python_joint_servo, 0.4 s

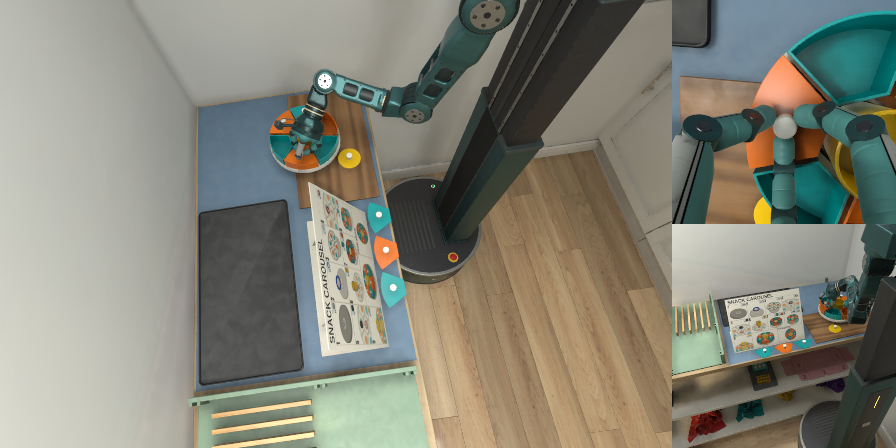R joints 23 10 94 53 -84 91, 517 -55 102, 35 9 -93, -40 -88 -24, 18, tips 0 -17 153, 16 9 152, -14 8 151. Torso joints 829. Base. Camera 440 620 1117, 0 -37 -93, -99 15 -6
arm.servo_j([0.400, 0.171, 1.634, 0.921, -1.470, 1.590])
arm.gripper.move(0.018)
arm.move_thumb(0.000, -0.017, 0.153)
arm.move_index(0.016, 0.009, 0.152)
arm.move_middle(-0.014, 0.008, 0.151)
torso.move(0.829)
base.move(0.000, 0.000, 0.000)

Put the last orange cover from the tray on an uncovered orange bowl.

arm.servo_j([0.405, 0.154, 1.710, 0.916, -1.513, 1.630])
arm.gripper.move(0.026)
arm.move_thumb(0.000, -0.021, 0.152)
arm.move_index(0.019, 0.011, 0.152)
arm.move_middle(-0.019, 0.011, 0.152)
